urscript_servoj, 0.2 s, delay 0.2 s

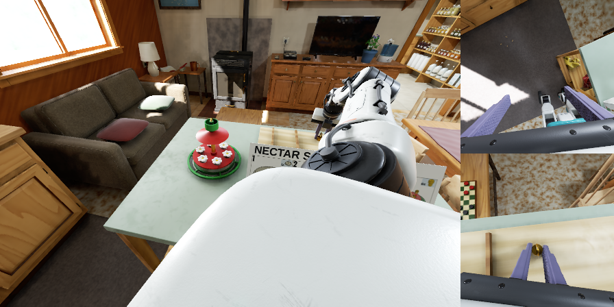R joints 50 98 -117 34 -29 43 10, 52 -924 28, 0 -37 -93, -100 0 0, 25. L joints 145 23 -124 73 -42 100 -141, 464 177 409, 0 0 -100, 0 -100 0, 128. Torso joints 397. Base. Head -62 40. Camera 110 -75 525, 36 -68 -64, -88 -47 0
servoj([0.8694, 1.7165, -2.0463, 0.5906, -0.5099, 0.7426, 0.1675]) # right
rq_move(206) # right
servoj([2.5299, 0.4097, -2.1633, 1.2812, -0.7315, 1.7370, -2.4674]) # left
rq_move(0) # left
set_torso([0.397])
set_base([0.000, 0.000, 0.0000])
set_head([-1.0820, 0.6973])

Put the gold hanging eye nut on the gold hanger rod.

servoj([0.7795, 1.8044, -1.8301, 0.6805, -0.6771, 0.7762, 0.2445]) # right
rq_move(254) # right
servoj([2.5301, 0.4114, -2.1636, 1.2824, -0.7318, 1.7365, -2.4678]) # left
set_base([0.000, 0.000, 0.0003])
set_head([-1.0810, 0.6969])
